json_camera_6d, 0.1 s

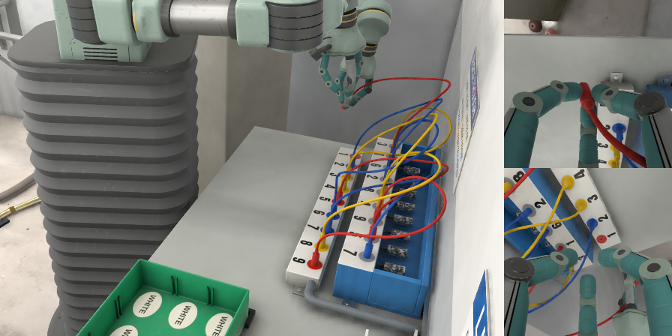R 213 -186 1203, 13 81 57, -19 -55 82, 24, tips 0 -20 147, 17 10 147, -17 10 147. L 261 -182 1430, -16 77 62, 97 1 23, 12, tips 0 13 146, 13 -8 147, -12 -6 146. Base. Camera 730, 4 -85 -52
{"right": {"position": [0.213, -0.186, 1.203], "rotation": [-0.973, 0.216, -0.085, -0.193, -0.546, 0.815], "gripper": 0.024, "thumb": [0.000, -0.020, 0.147], "index": [0.017, 0.010, 0.147], "middle": [-0.017, 0.010, 0.147]}, "left": {"position": [0.261, -0.182, 1.430], "rotation": [-0.171, -0.639, 0.750, 0.973, 0.010, 0.231], "gripper": 0.012, "thumb": [0.000, 0.013, 0.146], "index": [0.013, -0.008, 0.147], "middle": [-0.012, -0.006, 0.146]}, "base": [0.000, 0.000, 0.000]}

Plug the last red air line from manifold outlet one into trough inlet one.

{"right": {"position": [0.142, -0.159, 1.188], "rotation": [-0.961, 0.185, -0.206, -0.274, -0.542, 0.794], "gripper": 0.024, "thumb": [0.000, -0.020, 0.147], "index": [0.017, 0.010, 0.147], "middle": [-0.018, 0.010, 0.147]}, "left": {"position": [0.264, -0.175, 1.422], "rotation": [-0.200, -0.600, 0.774, 0.973, -0.029, 0.229], "gripper": 0.008, "thumb": [0.000, 0.011, 0.145], "index": [0.011, -0.006, 0.146], "middle": [-0.010, -0.006, 0.145]}, "base": [0.000, 0.000, 0.000]}
